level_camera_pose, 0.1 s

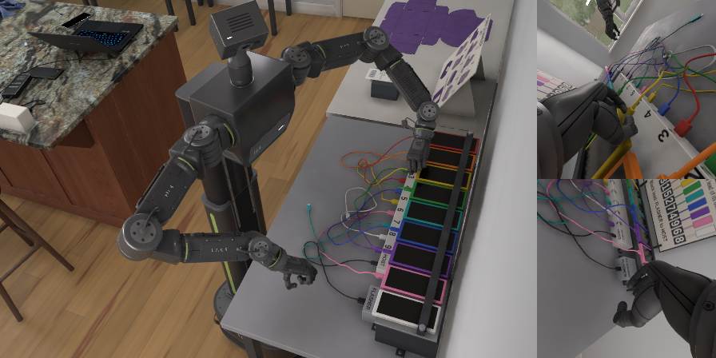R -46 1230 789, 10 94 -33, 96 0 28, 16, tips 14 20 90, 14 59 91, 5 37 62, -8 33 56, -18 33 50. L 342 1268 1222, 3 96 -28, 52 22 83, 0, tips 17 -31 90, 15 -49 92, 6 -38 52, -8 -36 47, -18 -35 43. Base. Camera 1370, -8 71 70, 99 11 0
R489807447510594467596500528016t500500500i500500500m500500500r500500500l500500500 L585817555503596472552522583000t500500500i500500500m500500500r500500500l500500500 B500500500

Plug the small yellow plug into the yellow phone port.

Rm500500499 L586818555499593464550531581000t498479487i507526473m500499499
